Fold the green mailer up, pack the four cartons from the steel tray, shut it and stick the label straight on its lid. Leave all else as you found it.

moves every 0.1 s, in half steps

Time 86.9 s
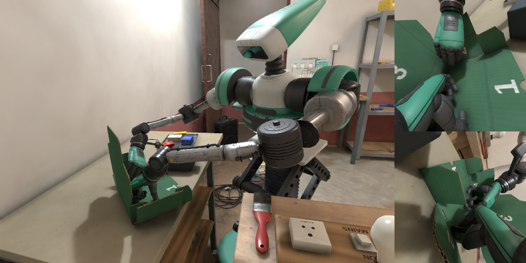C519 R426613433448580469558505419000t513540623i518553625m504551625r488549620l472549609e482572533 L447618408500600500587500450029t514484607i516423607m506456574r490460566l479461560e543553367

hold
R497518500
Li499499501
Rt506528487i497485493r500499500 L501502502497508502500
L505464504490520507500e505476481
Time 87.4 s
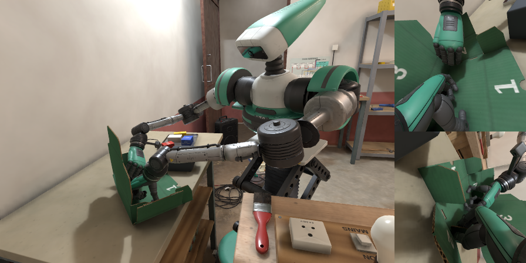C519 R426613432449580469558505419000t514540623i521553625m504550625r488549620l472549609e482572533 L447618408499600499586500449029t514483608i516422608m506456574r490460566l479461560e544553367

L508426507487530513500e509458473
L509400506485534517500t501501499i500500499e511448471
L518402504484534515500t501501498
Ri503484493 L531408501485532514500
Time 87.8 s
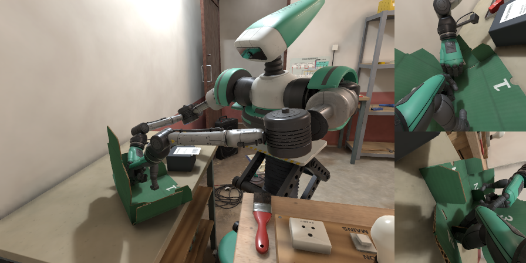C519 R426613433449580469558505419000t514540623i517553625m503551625r488549621l472549609e481572533 L449604409489599491574502433029t515483608i516422608m506456574r490460566l479461560e546544361

L552426495484532512500
L573446490485534514500
L589464485485534514500e569474439
L595472483485532514500
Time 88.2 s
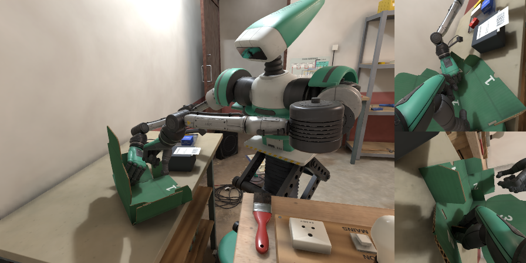C519 R426613432449580469558505419000t514540623i520553625m504550625r488549621l472549609e481572533 L462589407474595483555500416030t516484607i516422608m506456574r490460566l479461560e557537351

L577480486487526510500
L540492492492514503500
L509500498
L497502500
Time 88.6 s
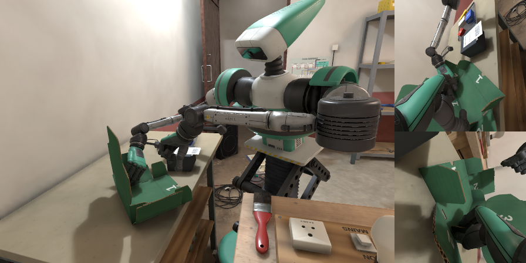C519 R426613432449580469558505419000t514540623i520553625m504550625r488549621l472549609e481572533 L472586405467592480545497411030t516484607i516422608m506456574r490460566l479461560e565535345

hold
hold
hold
Lt501501501i500500502m500500501
Lt502505508i500494510m500499511r500501505l500500501
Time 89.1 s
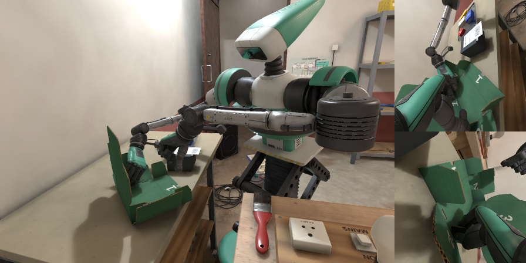C519 R426613432449580469558505419000t514540623i520553625m504550625r488549621l472549609e481572533 L472585405468593481545497411030t516484607i516422608m506456575r490460566l479461560e565535345

Lt504513515i502483517m499491532r499499525l501503513
Lt498522515i503480514m498463547r497474550l499491537
L497502500t498522508i505484506m498441537r496441549l494459546
Lm499448517r498441529l492438529
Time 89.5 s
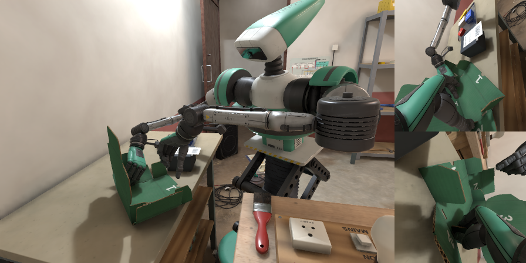C519 R426613432449580469558505419000t514540623i520553625m504550625r488549621l472549609e481572533 L472586405468593481545497411079t516506624i519399625m504423623r487436617l478452598e565535345

Lt499507499i502495499r500459505l494449506
Lm500490499r501482498l499474494
Ll500490495
L504504499498500504500t500493501i500509501m500507500r500505499l500506503
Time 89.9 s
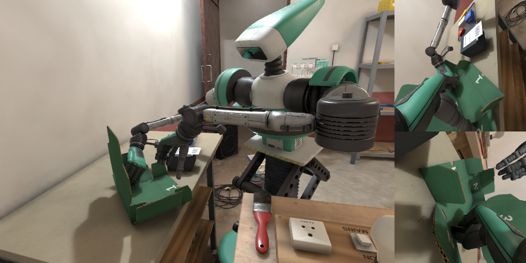C519 R426613432449580469558505419000t514540623i520553625m504550625r488549621l472549609e481572533 L472586405468593481545497411096t515512623i521395624m504394625r488394622l473401605e565535345

L514508499496500508500t500488501i500515501m500513500r500511500l500512504
L523512500493500510500t500484501i500514501m500512500r500511500l500511504
L528514501491500512500t500487500i500511500m500512500r500511500l500509501
L527514502493500513500t500487500i500512500m500512500r500511500l499507499
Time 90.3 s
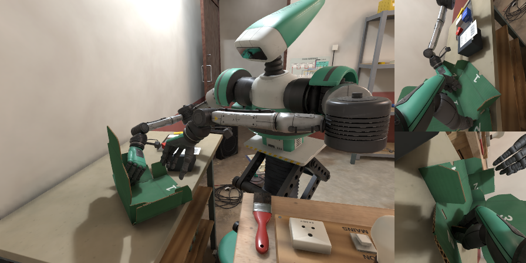C519 R426613432449580469558505419000t514540623i520553625m504550625r488549621l472549609e481572533 L476587405462589477545496411071t515496624i520411626m504408625r488407622l473416611e569535343

Rt507528487m501491496r499500500 L527514502493500513500t500486500i501511500m500512500r500511500
L524518502493500513500t500487500i501511500m500512500r500511500l500507499
L524520502491500512500t500489500i500512500m500512500r500512500l500504500
L522522503491500512500t500491500i500506500m500511500r500512500l500505500e520510493
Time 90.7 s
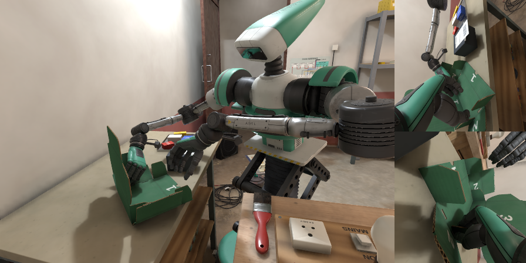C519 R426613432449580469558505419000t515540623i520553625m503551625r487550621l472549609e481572533 L482590406453584472546496411041t515481624i521426626m504424625r488422622l472425609e574537341

L521524504493500513500t500498500i500505500m500505500r500505500l500504500e518512494
L518524504493500513500t500498500m500503500r500505500
L515528503491502512500t500498500i500503500
L511526504493502513500t500490498i500507498m500503499
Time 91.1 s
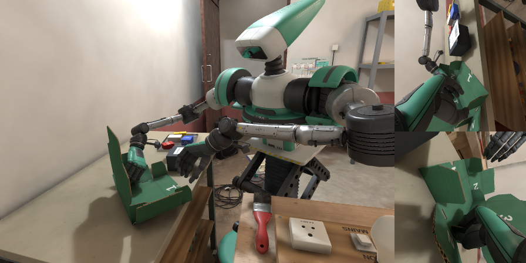C519 R426613432449580469558505419000t515540623i520553625m503551625r487550621l472549609e482572533 L486594406446577467546495411031t515477624i521431626m504430625r488430622l472428609e577541340

L511530504493500513500t500499500i500501500m500501500
L508524504493500510500t500501500i500498500
L504512502496500505500
hold
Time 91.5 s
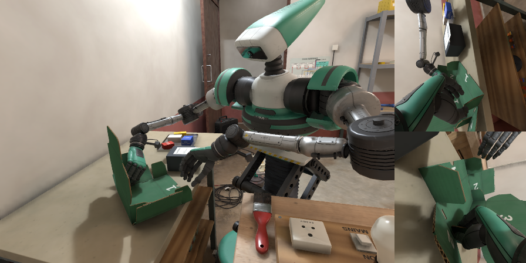C519 R426613432449580469558505419000t515540623i520553625m503551625r487550621l472549609e482572533 L487598407440572464546494411028t515474624i521432625m504431625r488430622l472429609e579546339

L497502500
hold
L496504498
L484516489
L473528481
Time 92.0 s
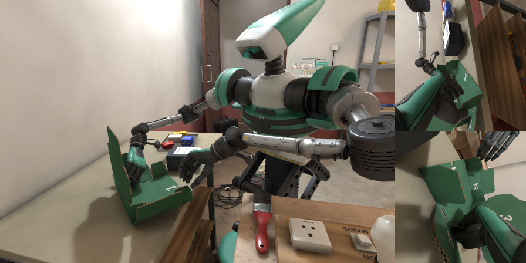C519 R426613432449580469558505419000t515540623i520553625m503551625r487550621l472549609e482572533 L486600406440572464546494412029t515475624i521431625m504431625r488430622l472429609e579547340

L467536477
L470536477
L481524485
hold
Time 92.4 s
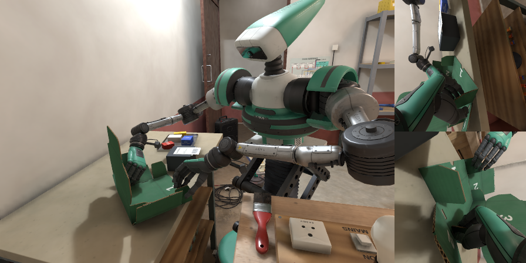C519 R426613432449580469558505419000t515540623i520553625m503551625r487550621l472549609e482572533 L481606402440572464546494412029t515475624i521431625m504431625r488430622l472429609e578549340

L496500498
Lt500498500i500502500m500503500r500504500l500503500
Lt500496500i500504500m500505500r500506500l500505500
Li500504500m500505500r500506500l500505500
Lt500496500i500505500m500505500r500506500l500505500
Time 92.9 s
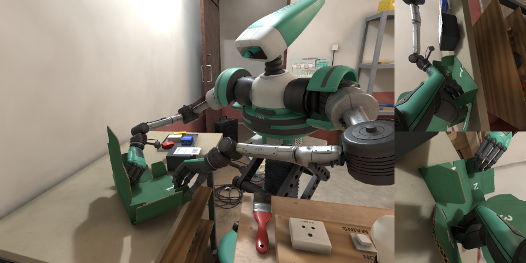C519 R426613432449580469558505419000t515540623i520553625m503551625r487550621l472549609e482572533 L481606402440572464546494412023t515473624i521434625m504435625r488435622l472432609e578549340

Lt500497500i500505500m500505500r500506500l500506500
Lt500497500i500505500m500505500r500506500l500506500
Lt500497500i500505500m500505500r500506500l500506500
Lt500496500i500505500m500505500r500506500l500506500
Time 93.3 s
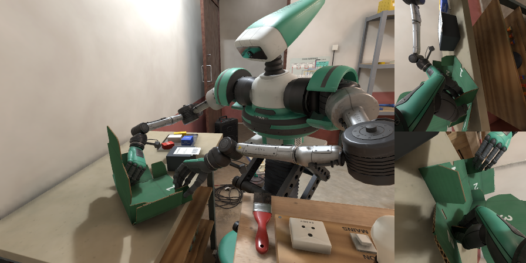C519 R426613432449580469558505419000t515540623i520553625m503551625r487550621l472549609e482572533 L481606402440572464546494412013t515469624i521440625m504441625r488443622l472440609e578549340

Lt500496500i500505500m500505500r500506499l501506500
Lt500496500i500505500m500505500l501505500
Lt500496500i500505500m500505500
Lt499496500i500505500r500501500
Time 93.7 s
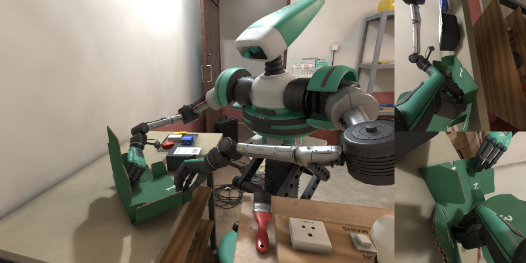C519 R426613432449580469558505419000t515540623i520553625m503551625r487550621l472549609e482572533 L481606402440572464546494412002t516464624i521446626m504448626r488449621l473446609e578549340

Li500501500
Lt501485494i499509496m500504498r500504500l500504500
Lt504469485i498517491m501508495
Lt506460476i498524487m501511493
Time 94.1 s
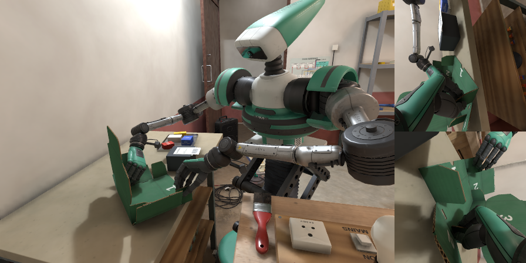C519 R425613432449580469558505419000t515540623i520553625m503551625r487550621l472549609e482572533 L481606402440572464546494412000t516461624i522447626m504449625r487452622l472450610e578549340

Lt505462477m501511493r501505497
Lt505462477i496525487m501512493r501506497
hold
L497502500500498500500
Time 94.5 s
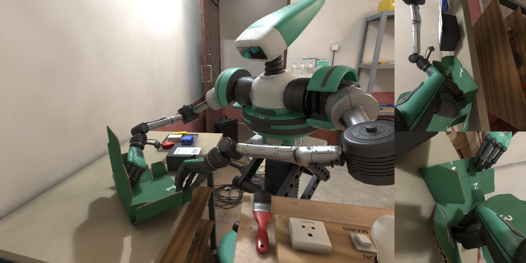C519 R425613432449580469558505419000t515540623i520553625m503551625r487550621l472549609e482572533 L481606402440572464546494411000t516460623i521447625m502450625r487453621l473451609e578549340

hold
L493498498506500491500e484472502
Rt506527487i500483492 L482492493515500473500
L471486489522498460500
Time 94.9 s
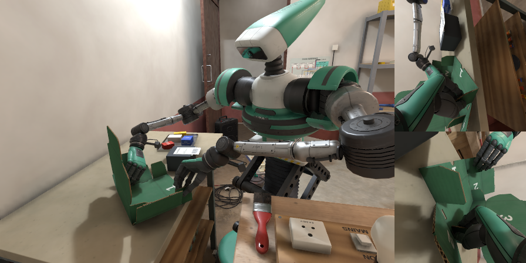C519 R425613432449580469558505419000t514540623i519553625m503551625r487550621l472549609e481572533 L480605402446577468546495411000t516460623i521448625m502450624r487453621l473451609e575544341

L466484486526496455500e458442517
Ri502481491 L462486484528498451500e457492520
L461490482531498448500e457540523
Rt506527487i502482491m502492496r501497499 L461494482534500446500e450556530
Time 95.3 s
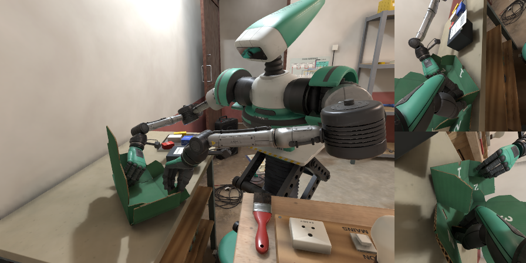C519 R425613432449580469558505419000t514540623i519553625m503550625r487550621l472549609e481572533 L475603399474595483545496411000t515461624i521449625m502451624r487453621l473451609e566540344

Ri500483492 L461498482535500448500e442546542
L461502482534500449500
Rt506527487i498485493m500490495 L461506482531498448500
Ri494491496 L463510485526498458500
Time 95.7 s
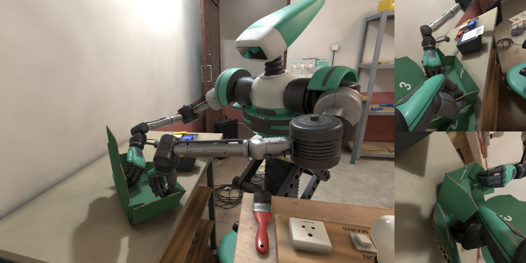C519 R425612432449580469558505418000t516538624i527551625m505550625r488548621l472549609e481572533 L471603396505600503544500410000t515461624i521449625m502451624r487452621l473451609e553547354

L467514487516498475500
Rt507528487i499485493m501492496 L472518486
L472522486t505461477i498522488m503511494r502507497
L472526486
